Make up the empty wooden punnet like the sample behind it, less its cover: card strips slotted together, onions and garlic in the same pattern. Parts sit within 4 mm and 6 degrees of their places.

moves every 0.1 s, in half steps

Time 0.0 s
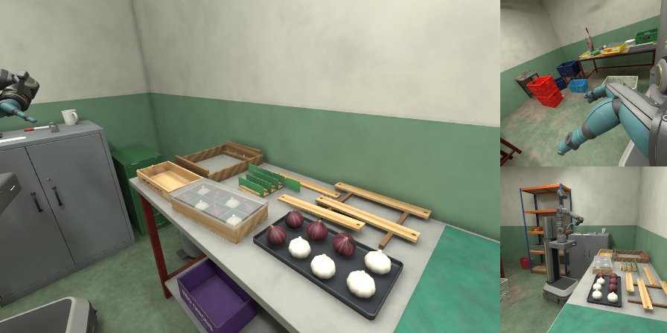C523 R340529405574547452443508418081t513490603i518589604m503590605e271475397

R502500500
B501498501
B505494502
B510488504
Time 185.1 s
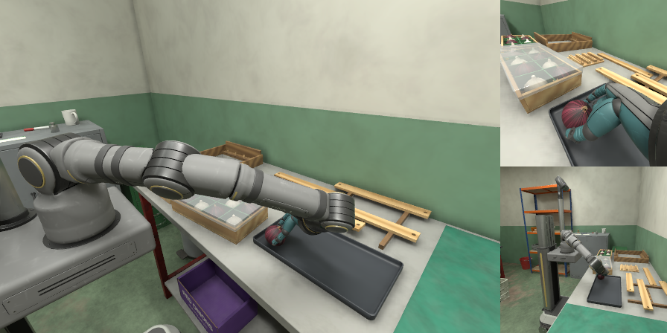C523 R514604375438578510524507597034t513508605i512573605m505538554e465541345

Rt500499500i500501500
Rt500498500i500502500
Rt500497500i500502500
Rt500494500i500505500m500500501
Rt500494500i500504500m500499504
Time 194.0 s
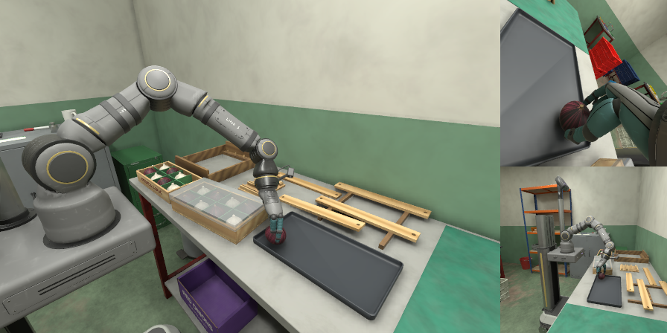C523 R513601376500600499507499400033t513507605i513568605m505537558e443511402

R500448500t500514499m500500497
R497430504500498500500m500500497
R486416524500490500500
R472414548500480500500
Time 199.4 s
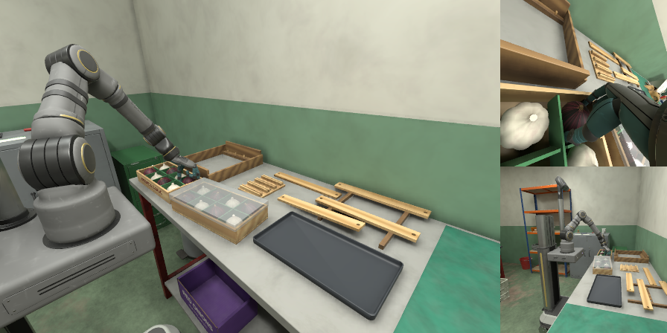C523 R437602459495600500600505498038t513503605i512571606m505537556e392496408

Rt500501500i500503500m500500503
R498498500m500500504
hold
R500494500i500502500m500500502
R502490498m500500502
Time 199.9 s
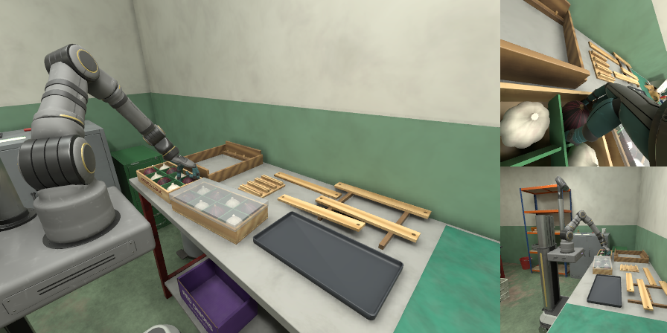C523 R437602460495600500600505498039t513504605i512574606m505537560e392496408

R502488498
R502484498
R502480498
R502468498
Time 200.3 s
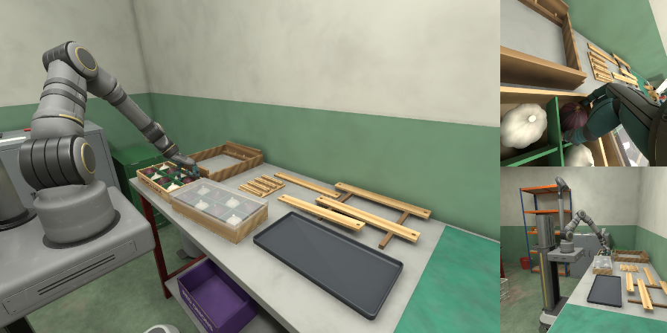C523 R437599460495600500600505498039t513504605i512574606m505537562e392494406

R498454498t499495500i500504500m500500501
R487438496502504498500t499490500i500510500
R470424495505508497500t500486499i501514498
R453414492507514497500
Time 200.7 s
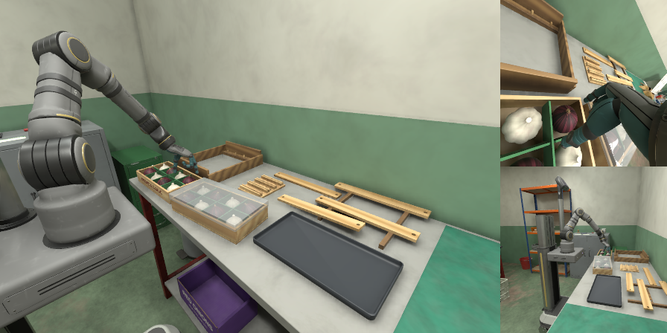C523 R434589459496600502600504496054t512494605i513584605m505537563e392489400

R437410488507518497500
R427410486509522495500
R423412485509524495500
R421414485511524496500
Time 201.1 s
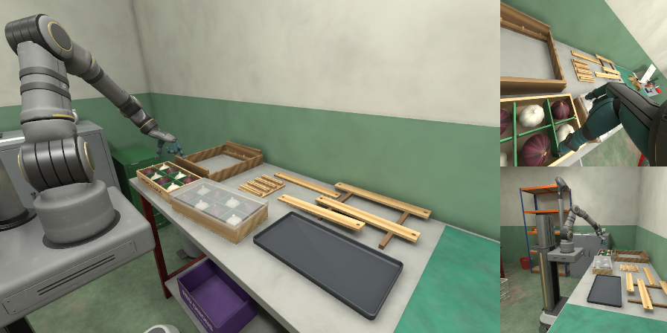C523 R422573457499600508599502484061t513490603i513589604m505537563e391483389

R421416485509524495500
R426424484509522495500
R431436487507520495500
R441454488507516497500
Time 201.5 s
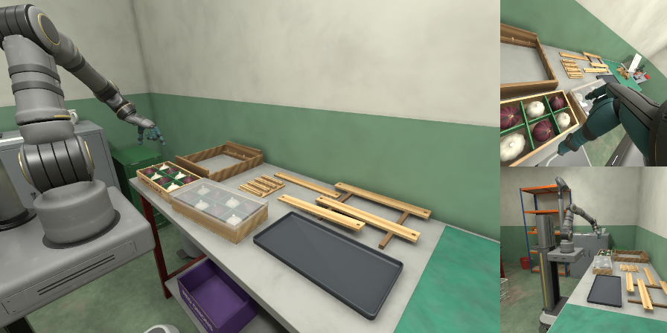C523 R408559455504599514596500471061t513489603i513589604m505537563e390480383

R451472490507514497500
R469492493504510499500
R487508496
hold
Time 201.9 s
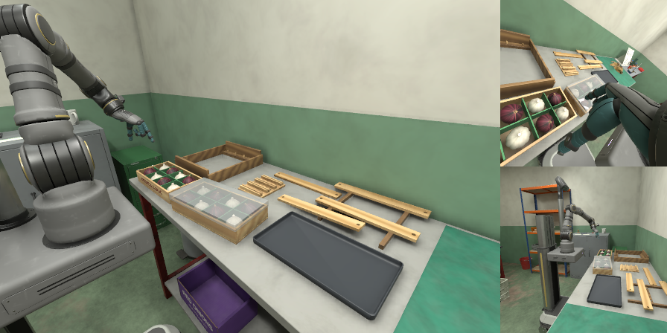C523 R401556454507598517593500464061t513489603i513589604m505537563e389480382

hold
hold
hold
hold
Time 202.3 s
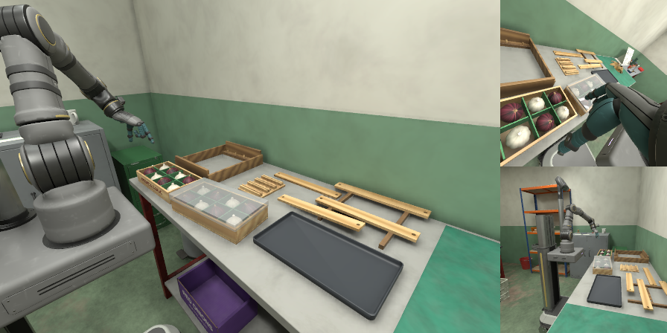C523 R401557454506598516593500464061t513489603i513589604m505537563e389480382

hold
R504500499
hold
R504500499
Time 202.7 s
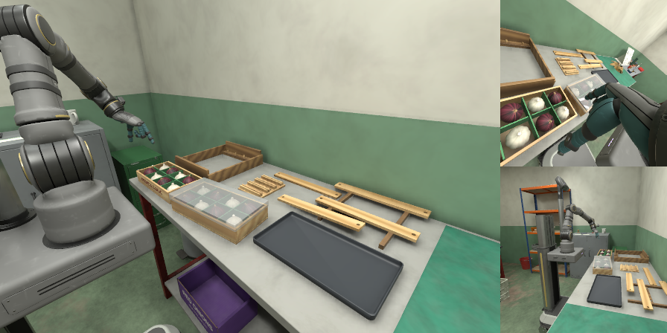C523 R402557454506598516593500464061t513489603i513589604m505537563e389480382

hold
hold
hold
hold
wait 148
done
